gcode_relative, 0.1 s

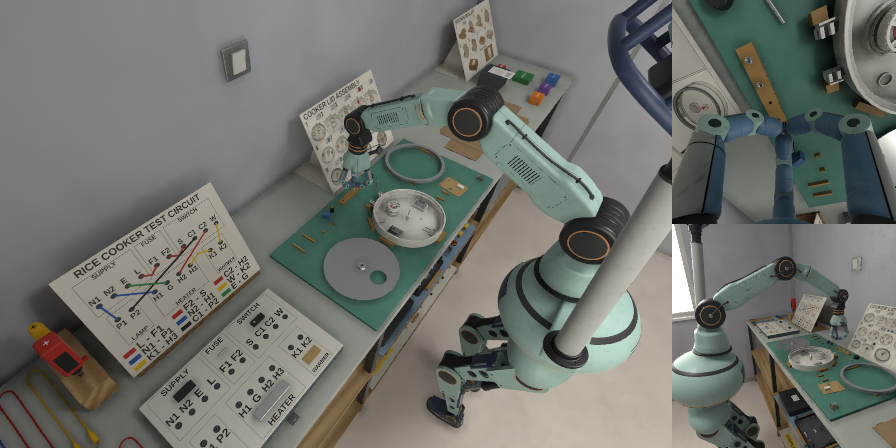R 630 3 83, 0 0 -100, -64 77 0, 7, tips 0 -11 132, 11 5 133, -10 6 132. Base. Camera 99 831 967, 39 -54 -74, -79 -62 4

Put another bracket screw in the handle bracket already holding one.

G91 G1 X-20.0 Y3.2 Z0.3 A0.4 B0.0 C-5.5 S5.0
